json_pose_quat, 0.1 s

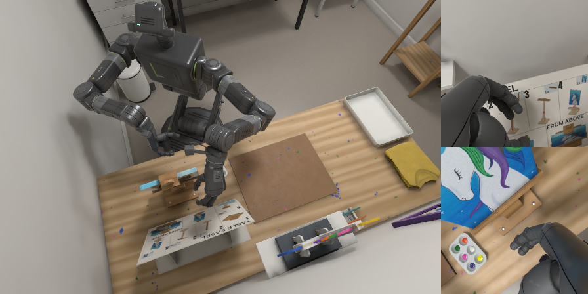R 420 190 206, -48 65 -59, 68 -15 -72, 72, tips 15 3 124, 24 90 126, 6 90 125, -10 41 66, -21 40 59. L 609 405 340, 33 -42 -85, -74 -67 5, 31, tips 15 -24 125, 23 -70 126, 6 -70 126, -10 -40 66, -21 -39 60. Base. Camera 770 554 1145, -40 -16 -90, -37 93 -1
{"right": {"position": [0.420, 0.190, 0.206], "rotation": [0.451, -0.756, -0.472, 0.037], "gripper": 0.072, "thumb": [0.015, 0.003, 0.124], "index": [0.024, 0.090, 0.126], "middle": [0.006, 0.090, 0.125], "ring": [-0.010, 0.041, 0.066], "little": [-0.021, 0.040, 0.059]}, "left": {"position": [0.609, 0.405, 0.340], "rotation": [0.132, 0.882, -0.381, 0.244], "gripper": 0.031, "thumb": [0.015, -0.024, 0.125], "index": [0.023, -0.070, 0.126], "middle": [0.006, -0.070, 0.126], "ring": [-0.010, -0.040, 0.066], "little": [-0.021, -0.039, 0.060]}, "base": [0.000, 0.000, 0.000]}

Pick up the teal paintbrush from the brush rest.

{"right": {"position": [0.421, 0.187, 0.207], "rotation": [0.453, -0.756, -0.472, 0.037], "gripper": 0.073, "thumb": [0.015, 0.002, 0.124], "middle": [0.006, 0.091, 0.125]}, "left": {"position": [0.609, 0.402, 0.341], "rotation": [0.130, 0.882, -0.381, 0.243], "thumb": [0.015, -0.024, 0.124], "middle": [0.006, -0.069, 0.126], "ring": [-0.010, -0.040, 0.067]}, "base": [-0.001, 0.009, 0.013]}
